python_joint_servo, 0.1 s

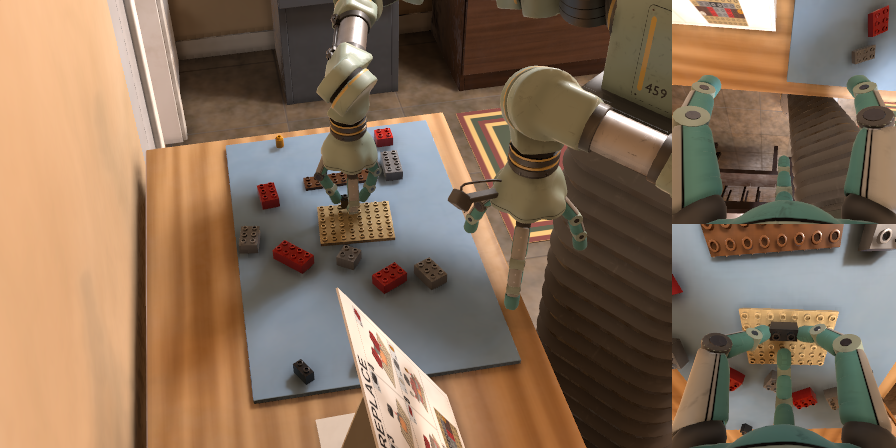R joints 72 72 -84 113 -130 98 79, 406 -402 49, 0 -1 -100, -38 92 -1, 28, tips 0 -25 146, 21 13 146, -14 8 144. L joints 100 12 -85 90 -121 120 -52, 483 -1 245, 0 0 -100, 0 -100 0, 142, tips 0 82 147, 71 -41 147, -71 -41 147. Torso joints 392. Base. Camera 1209 457 1066, -49 -55 -67, -72 69 -4
right.servo_j([1.252, 1.260, -1.473, 1.964, -2.270, 1.705, 1.372])
right.gripper.move(0.028)
right.move_thumb(0.000, -0.025, 0.146)
right.move_index(0.021, 0.013, 0.146)
right.move_middle(-0.014, 0.008, 0.144)
left.servo_j([1.744, 0.214, -1.475, 1.579, -2.116, 2.099, -0.902])
left.gripper.move(0.142)
left.move_thumb(0.000, 0.082, 0.147)
left.move_index(0.071, -0.041, 0.147)
left.move_middle(-0.071, -0.041, 0.147)
torso.move(0.392)
base.move(0.000, 0.000, 0.000)

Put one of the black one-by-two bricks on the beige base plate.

right.servo_j([1.252, 1.248, -1.480, 1.976, -2.271, 1.699, 1.428])
right.gripper.move(0.013)
right.move_thumb(0.000, -0.021, 0.144)
right.move_index(0.017, 0.007, 0.144)
